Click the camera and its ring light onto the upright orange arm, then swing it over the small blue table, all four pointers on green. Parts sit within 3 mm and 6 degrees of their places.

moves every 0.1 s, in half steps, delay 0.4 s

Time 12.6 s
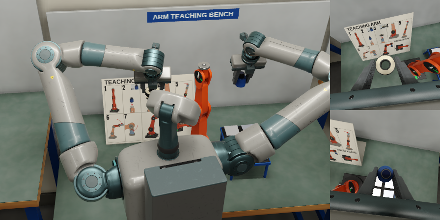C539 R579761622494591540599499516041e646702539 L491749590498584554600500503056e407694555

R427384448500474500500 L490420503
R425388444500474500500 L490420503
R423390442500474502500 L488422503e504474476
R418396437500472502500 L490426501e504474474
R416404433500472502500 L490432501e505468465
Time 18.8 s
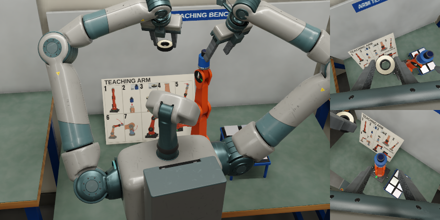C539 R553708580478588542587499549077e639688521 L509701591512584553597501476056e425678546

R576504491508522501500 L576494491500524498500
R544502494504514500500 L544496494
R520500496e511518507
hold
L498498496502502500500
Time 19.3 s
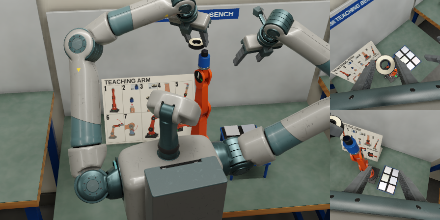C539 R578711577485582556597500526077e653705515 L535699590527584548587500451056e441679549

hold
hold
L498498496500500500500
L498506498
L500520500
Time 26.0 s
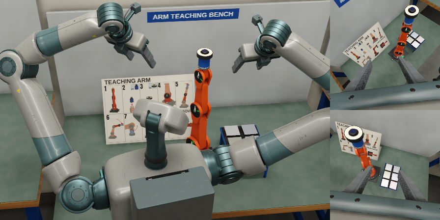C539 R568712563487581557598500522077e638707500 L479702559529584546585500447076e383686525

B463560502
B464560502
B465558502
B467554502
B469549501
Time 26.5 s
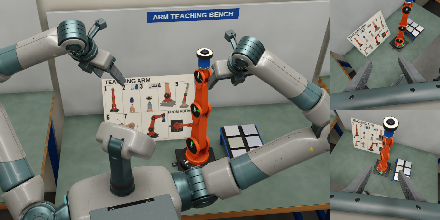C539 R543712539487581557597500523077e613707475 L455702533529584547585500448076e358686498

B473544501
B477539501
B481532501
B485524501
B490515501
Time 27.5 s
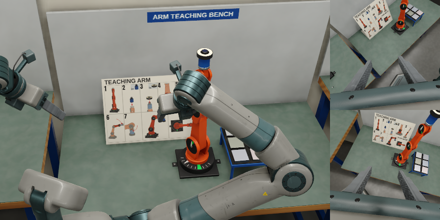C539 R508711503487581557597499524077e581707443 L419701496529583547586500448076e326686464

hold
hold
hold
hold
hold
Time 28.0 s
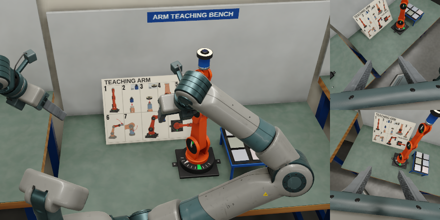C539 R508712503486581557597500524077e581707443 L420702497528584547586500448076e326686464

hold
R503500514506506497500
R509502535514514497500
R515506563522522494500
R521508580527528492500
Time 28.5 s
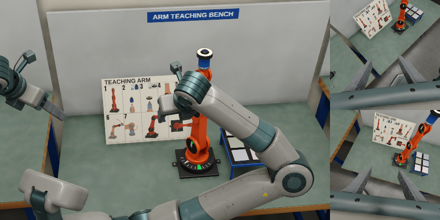C539 R508712503486581557597500524077e581707443 L420702497528584547586500448076e326686464

R526510590531532489500
R528512594533534489500
R528512596535534489500e490488523
R528512596535534489500e486484529
R530512594535536489500
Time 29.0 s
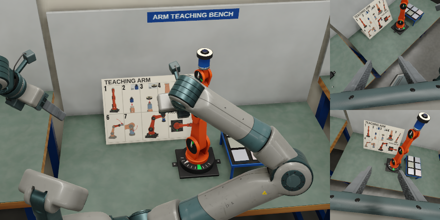C539 R512713516499573569599493508077e581706444 L420702497528584547586500448076e326686464

R530512594535536489500
R530512592537536489500
R528514592537534489500
R528514590537534489500
R528512590535534491500e448460573
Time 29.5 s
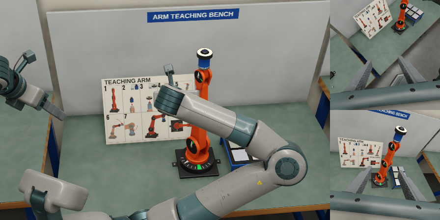C539 R518716534521556580598487483077e578703448 L420702497528584547586500448076e326686464

R526510588535534491500
R524510590535534489500
R520508591535534489500
R518504589535534489500
R513500585535534489500
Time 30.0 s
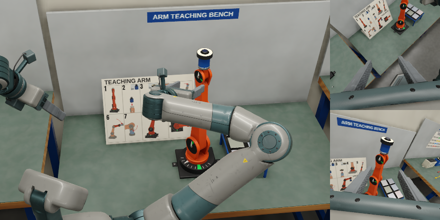C539 R525719554546534582589487456077e570694457 L420702497528584547586500448076e326686464

R511496577533530489500
R506494564527524492500
R502494546519518492500
R500494526512512495500
hold
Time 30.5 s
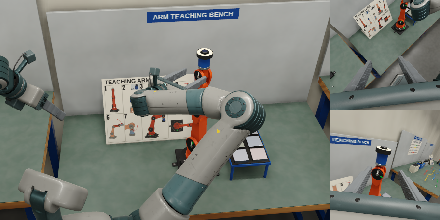C539 R529721573567510573574495433077e554687478 L420702497528584547586500448076e326685464

hold
hold
hold
hold
R515498511
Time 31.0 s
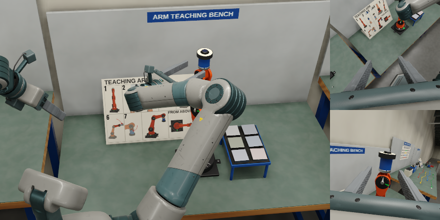C539 R530720581575500566566500425077e542686491 L420702497528584547586500448076e326685464

R532496525
R545496534
R547496536
R541498533
R530496527
R519498516
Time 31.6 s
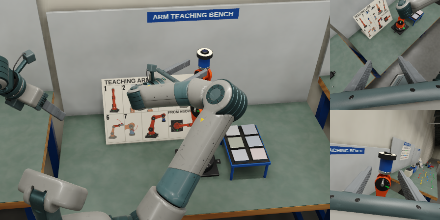C539 R533720583575500566566500425077e543687490 L419702497528584547586500448076e326685464

hold
hold
R498496498500500500460
R498496496500500500460
R498496496500500500460
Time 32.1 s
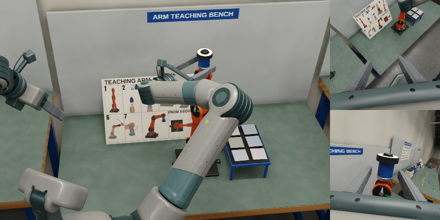C539 R541720590575500566566500425077e548690490 L420702497528584547586500448076e326685464

R498496496500500500460
R498496496500498500490
R498498496500490500490
R496496498500482500490
R496496498500470500500
R496496500500462500500
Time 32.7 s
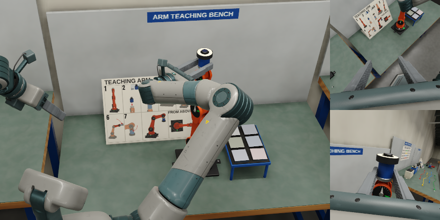C539 R541720590575500566566500425043e548690490 L420702497528584547586500448076e326685464

R496496500500456502500
R496496500500456502500e591556436
R496496500500454500500
R496496500500454500500
R496496500500454500500
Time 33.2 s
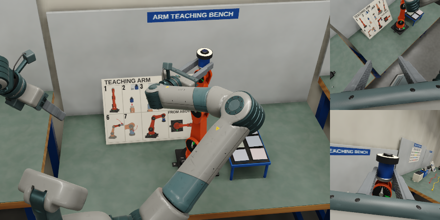C539 R540720590561500579579500439043e559695482 L420702497529584547586500448076e326685464

R496496500500454500500e585602436
R496498500500454500500
R496498498500454500500
R494498501500454500500e553594445
R492498501500454500500
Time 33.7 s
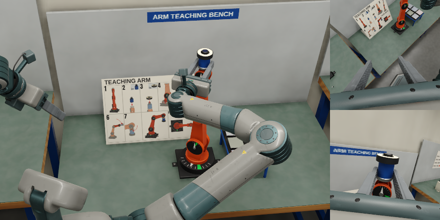C539 R539720591533500595595500467043e578712468 L420702497529584547586500448076e326686464

R492498499500454498500
R494498499500458498500
R494498499500462500500
R498498496500470500500
hold
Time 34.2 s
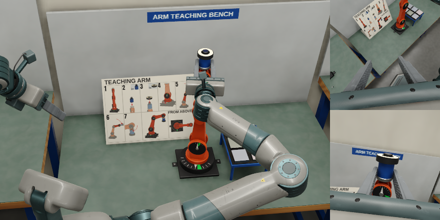C539 R539720591504500600600500496043e588728458 L420702497529584547586500448076e326686464

hold
hold
R500498498
hold
hold
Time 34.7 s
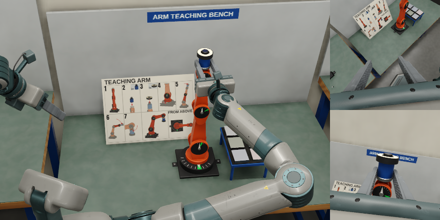C539 R537720591481500598598500519043e590728450 L419702497528584547586500448076e326686464

R524498500499498506500
R552500503499498514500
R591504506498500524500
R617510510497502530500
R629516511495504537500
R629524509495504541500
R617528508494504545500
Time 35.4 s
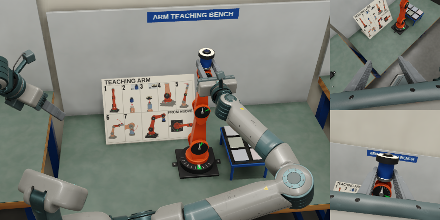C539 R540720591479499598598504521043e590729449 L419702497529584547586500448076e326686464

R603532505494504545500
R589536504494504547500
R583540505494504547500
R579546505494504547500
R575552506492504547500
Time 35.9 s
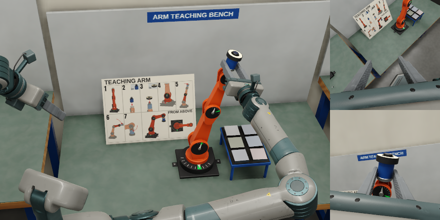C539 R566724594479496598592534521043e592734443 L420702497528584547586500448076e326686464

R571558504492504545500
R567562504492504545500
R560568503492504545500
R554570503492502547500
R548574502492502545500
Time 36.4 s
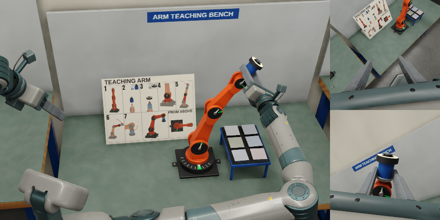C539 R583733595481492598574564519043e593740444 L420702497529584547586500448076e326686464

R542576502490502545500
R532572501490502545500
R526566502490502547500
R518560500490502547500
R512554499490500547500
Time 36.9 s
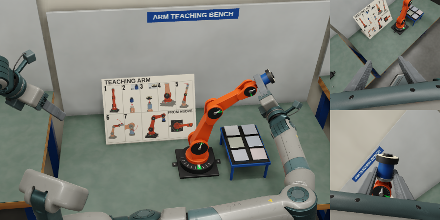C539 R595747596485489598548586517043e594747446 L420702497528584547586500448076e326686464

R506544499490500547500
R502534498490500547500e500508502
R498526498490500547500e500508502
R496524498490500547500e500506500
R492522499490498547500e500504502
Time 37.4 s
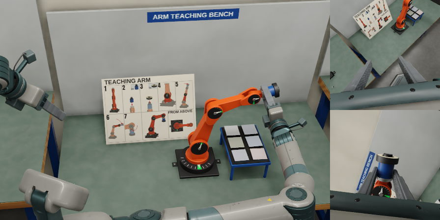C539 R600759597489487599516598515043e594750448 L420702497528584547586500448076e326686464

R492520497490498549500
R490518497490498549500
R488518497490498549500
R486516495490498547500
R484516495490498547500
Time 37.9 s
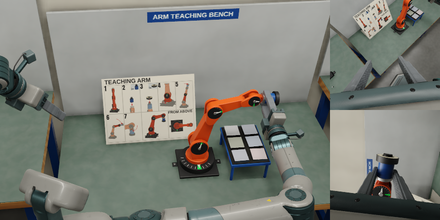C539 R601765597493487599482598511043e594752448 L420701497528584547586500448076e326686464

R484514495492498547500
R482514496492496547500
R482512496492496547500
R479510494494496549500
R477510494494496549500
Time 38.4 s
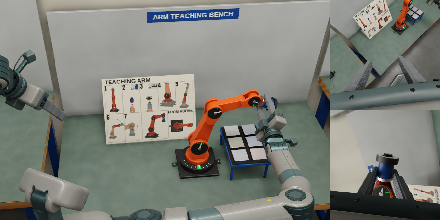C539 R600769597498489599449586508043e594752448 L420702497528584547586500448076e326686464

R477508494494496547500
R477506494494496547500
R475506494494498547500
R475504494494498549500
R475502494494496549500
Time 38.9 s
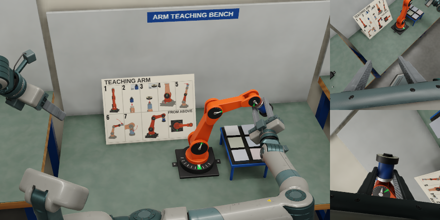C539 R597772597500492600425566505043e594752448 L420702497528584547586500448076e326686464

R473500494496496547500
R473498494496496547500
R475498494496498545500
R475496494498498542500
R477494494499496534500
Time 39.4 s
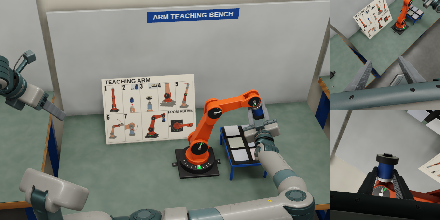C539 R594775596502497600406533503043e594752447 L420702497528584547586500448076e326686464

R482492496500496526500
hold
R490492497501496508500
hold
hold
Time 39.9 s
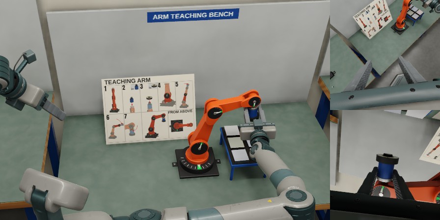C539 R590776596503500600400504503043e594751447 L420702497528584547586500448076e326686464

hold
R494492497502498498512
hold
hold
R498498498500500500500
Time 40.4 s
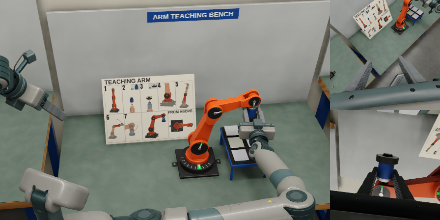C539 R589776596502501600400498502043e594751447 L420702497528584547586500448076e326686464

R499498486
R499496466
R499496438500500500518e504492449
R499494416
R497496400500500500529
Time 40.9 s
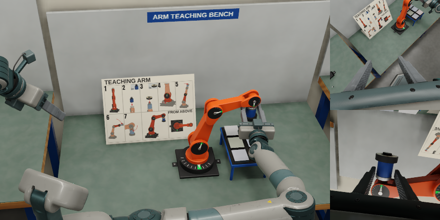C539 R589776596501500600400499501055e595751446 L420702497528584547586500448076e326686464

R498496388
R497498394500498500510
R496496410
R497496438
hold
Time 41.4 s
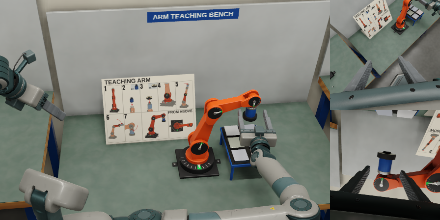C539 R589775582502500600400499502093e595748431 L420702497528584547586500448076e326686464

hold
R498498496
hold
hold
hold
